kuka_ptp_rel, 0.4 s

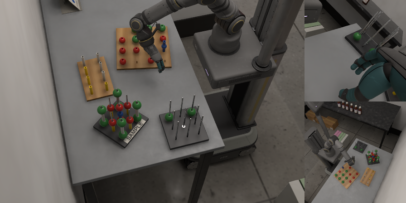R joints -18 28 -29 107 46 78 -130, 392 55 102, -16 -2 -99, -17 98 1, 42, tips 13 12 104, 18 66 106, 4 66 106. Torso joints 575. Base. Camera 718 1083 1484, -15 -52 -84, -96 27 1

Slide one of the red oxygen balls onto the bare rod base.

PTP_REL {A1 8.31, A2 9.46, A3 -2.59, A4 -9.20, A5 2.39, A6 4.74, A7 -0.97}
GRIP(42.0)
